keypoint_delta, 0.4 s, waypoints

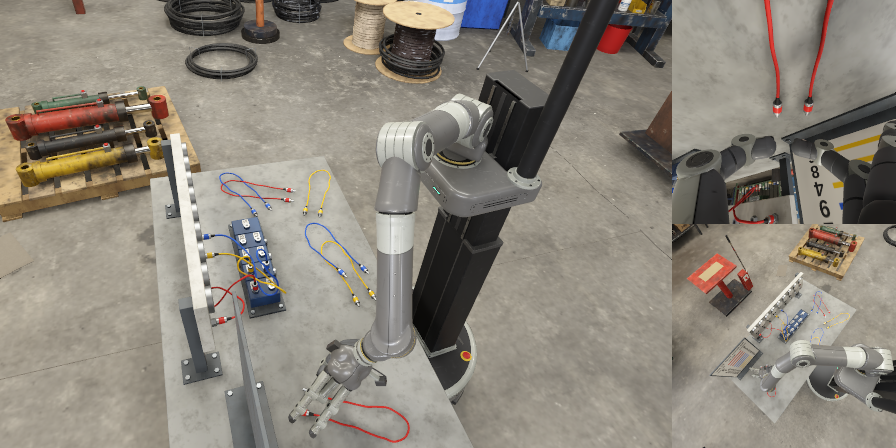R 36 1068 551, -54 84 4, -28 -13 -95, 18, tips 0 -22 158, 30 124 157, 0 19 160, -30 125 157. Base. Camera 1989, 5 69 72, 100 -8 0

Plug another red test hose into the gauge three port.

R497576501500501494503502503t500500500i500500500m500500500r500500501 B500500500
